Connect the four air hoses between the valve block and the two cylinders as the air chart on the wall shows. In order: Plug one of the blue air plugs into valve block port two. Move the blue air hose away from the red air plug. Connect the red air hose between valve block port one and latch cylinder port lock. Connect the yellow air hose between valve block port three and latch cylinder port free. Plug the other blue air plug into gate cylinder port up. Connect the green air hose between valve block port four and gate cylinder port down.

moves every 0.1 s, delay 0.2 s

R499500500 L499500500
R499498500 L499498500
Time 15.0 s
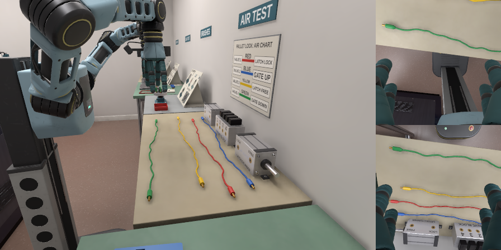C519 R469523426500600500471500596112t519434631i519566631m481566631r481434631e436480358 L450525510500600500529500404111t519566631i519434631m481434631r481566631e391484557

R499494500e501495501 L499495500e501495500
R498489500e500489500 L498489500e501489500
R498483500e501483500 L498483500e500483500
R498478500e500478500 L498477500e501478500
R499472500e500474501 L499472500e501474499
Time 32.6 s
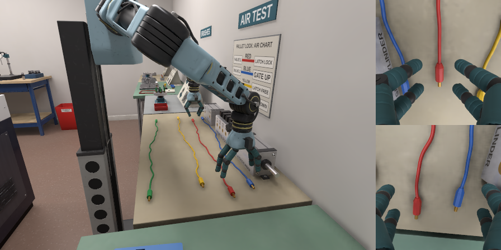C519 R537586398500600500596500529109t519437631i519562631m481562631r481438631e481490365 L506586556500600500401500488039t519528631i519472631m481472631r481528631e455488594

hold
Rt500509500i500498500m500498500r500504500
Rt500518502r500511502
Rt500530503r500517504
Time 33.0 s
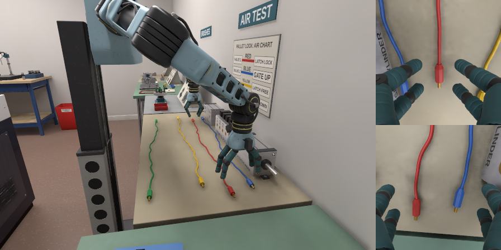C519 R537586398500600500596500528107t519439631i519562631m481562631r481438631e481490365 L506586557500600500401500488039t519528631i519472631m481472631r481528631e455488594

R499499500t500530500r500517503
Rt500528498r500517502
Rr500517501
Rr500517500
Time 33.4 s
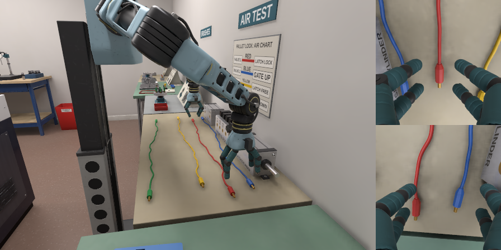C519 R537586398500600500596500528071t519473633i519560631m481560631r481456635e481490365 L506586557500600500401500488039t519528631i519472631m481472631r481528631e455488594

Rr500517499
Rr500513498
Rr500509498
Rr500507498
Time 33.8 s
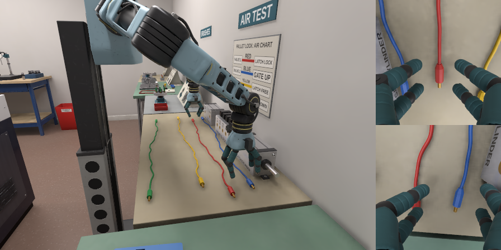C519 R537586398500600500596500528062t519482631i519560631m481560631r481474634e481490365 L506586557500600500401500488039t519528631i519472631m481472631r481528631e455488594

Rr500505498
hold
hold
R499509500500498500500r500501499 L499509500500499500500
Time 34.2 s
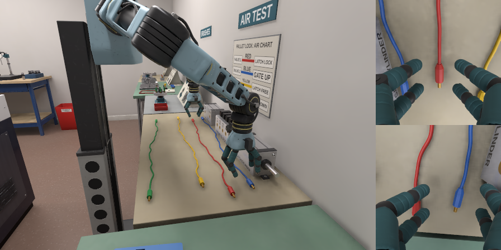C519 R537586398500600500596500528062t519482631i519560631m481560631r481481632e481490365 L506586557500600500401500488039t519528631i519472631m481472631r481528631e455488594

R499518500500497500500 L498518500500498500500
R499524499e509509510 L498524500
R499524500e508509510 L499524500
R499519500 L499519500500499500500
R498513500 L499513500
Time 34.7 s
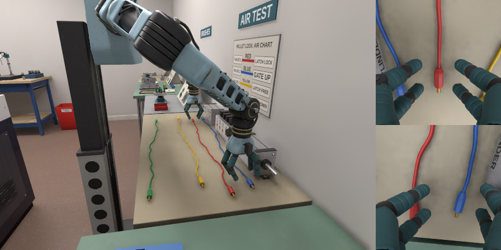C519 R537592398500600500595500530062t519482631i519560631m481560631r481482631e483492368 L506592557500600500401500487039t519528631i519472631m481472631r481528631e457491592

R498507500 L498507500
hold
hold
hold
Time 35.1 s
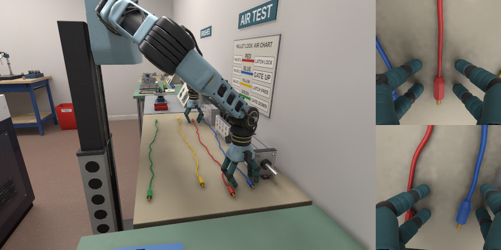C519 R537597398500600500595500531062t519482631i519560631m481560631r481482631e484494369 L506597557500600500401500486039t519528631i519472631m481472631r481528631e458493591

Rt500505500i500495500m500495500r500505500 L499501500t500495500i500505500m500505500r500495500
R500501500
Rt500505500 L499501500t500495500i500505500m500505500r500495500
Rt500505500i500496500m500496500r500505500 Lt500495500i500505500m500505500r500495500
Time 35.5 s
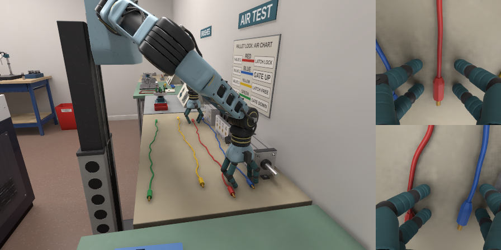C519 R537597398500600500595500531056t519485631i519557631m481557631r481485631e484494369 L506597556500600500401500486034t519525631i519475631m481475631r481525631e458493591

Rt500505500i500496500m500496500r500505500 Lt500495500i500505500m500505500r500495500
Rt500505500i500496500m500496500r500505500 Lt500494500i500505500m500505500r500495500
Rt500505500i500496500m500496500r500505500 Lt500494500i500505500m500505500r500495500
Rt500505500i500496500m500496500r500505500 Lt500494500i500505500m500505500r500495500
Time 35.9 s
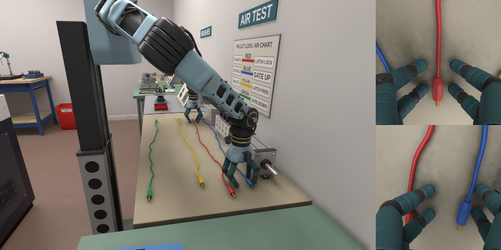C519 R537597398500600500595500531046t519490631i519553631m481553631r481490631e484494369 L506597556500600500401500486024t519520631i519480631m481480631r481520631e458493591

Rt500505500i500496500m500496500r500505500 Lt500494500i500505500m500505500r500495500
Rt500505500i500496500m500496500r500505500 Lt500494500i500505500m500505500r500495500
Rt500505500i500496500m500496500r500505500 Lt500494500i500505500m500505500r500495500
Rt500504500i500495500m500496500r500505500 Lt500494500i500505500m500499500r500500499
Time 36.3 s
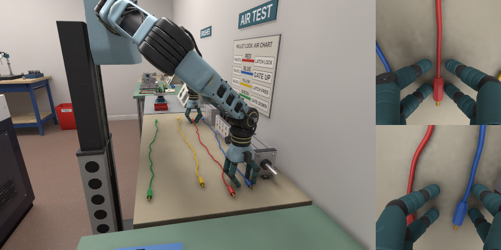C519 R537597398500600500595500531037t519496631i519549631m481549631r481495631e484494369 L506597556500600500401500486012t519514631i519486631m481485631r481515631e458493591

Rm500496500 Lt500494500i500505500m500499500r500500499
Ri500495500m500496500 Lt500494500i500505500
Ri500495500m500495500 Lt500494500i500505500
Ri500495500 Lt500494500i500506500r500501501
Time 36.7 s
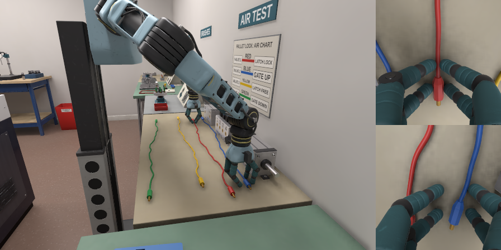C519 R537597398500600500595500531028t519500631i519545631m481544631r481499631e484494369 L506597556500600500401500486002t519508632i519490631m481484631r481515631e458493591

Ri500495500m500495500 Lt500492499i500507499
Ri500495500m500495500 Lt500494497i500508497m500506498r500496499
Ri500495500m500495500 Lt500486492i500519490m500518493r500483493
Ri500495500m500495500 Lt500479488i500529483m500527487r500473487
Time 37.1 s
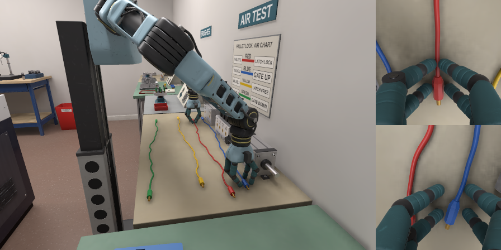C519 R537597398500600500595500531024t519500631i519540631m481540631r481500631e484494369 L506596556500600500401500486001t518507633i519490633m481484631r481516631e458493591

Ri500495500m500495500 Lt500476487i500532480m500529485r500472485
Ri500495500m500495500
Ri500495500m500495500 Lm500527485
Ri500495500m500495500
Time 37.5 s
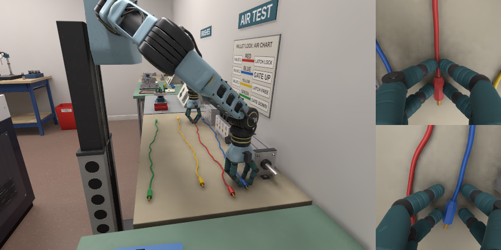C519 R537597398500600500595500531018t519500631i519534631m481534631r481500631e484494369 L506597556500600500401500486000t519507632i519491632m481488630r481513631e458493591

Ri500495500m500495500
Ri500495500m500495500
Ri500495500m500495500
Ri500495500m500498500
